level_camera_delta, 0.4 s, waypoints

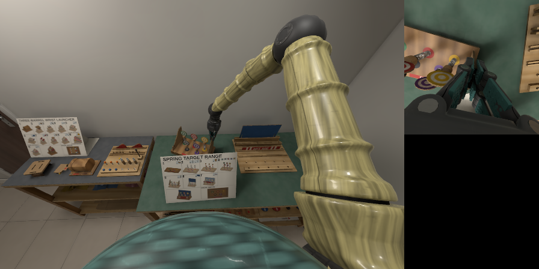R 78 696 664, 0 100 0, 92 0 -39, 5. Base. Camera 1664, 0 71 70, 100 0 0

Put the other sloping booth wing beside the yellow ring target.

R499509500500500500495 B500500500
